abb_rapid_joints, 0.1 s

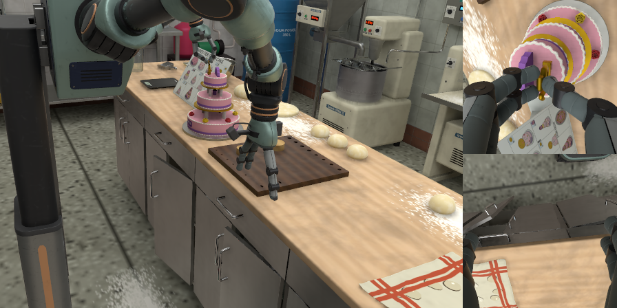R joints -28 118 131 -89 51 137, 360 -359 266, 0 0 -100, 0 100 0, 126, tips 0 -75 146, 12 74 147, -12 74 147. L joints 45 46 62 47 -97 -34, 603 569 323, 33 -11 -94, -90 26 -35, 2, tips 0 10 145, 12 -8 146, -12 -8 146. Torso joints 928. Base. Camera -87 -1132 727, 40 82 -41, 91 -41 6
T_ROB_R: MoveAbsJ [-27.6,118.5,130.6,-88.6,51.2,137.2], vmax, fine, tool0;
T_ROB_R: g_MoveTo 126.1;
T_ROB_R: Set_thumb [0.0,-74.9,145.6];
T_ROB_R: Set_index [11.5,73.7,146.7];
T_ROB_R: Set_middle [-11.5,73.7,146.7];
T_ROB_L: MoveAbsJ [45.2,46.0,62.0,46.6,-96.9,-34.1], vmax, fine, tool0;
T_ROB_L: g_MoveTo 1.6;
T_ROB_L: Set_thumb [0.0,10.5,145.0];
T_ROB_L: Set_index [11.5,-8.3,146.4];
T_ROB_L: Set_middle [-11.5,-8.2,146.1];
Set_torso [927.9];
Set_base [0.0,0.0,0.0];

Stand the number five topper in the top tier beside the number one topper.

T_ROB_L: MoveAbsJ [45.0,45.7,61.6,46.3,-96.3,-34.3], vmax, fine, tool0;
T_ROB_L: g_MoveTo 0.0;
T_ROB_L: Set_thumb [0.0,3.8,142.3];
T_ROB_L: Set_index [11.5,-2.3,143.9];
T_ROB_L: Set_middle [-11.5,-3.4,144.2];
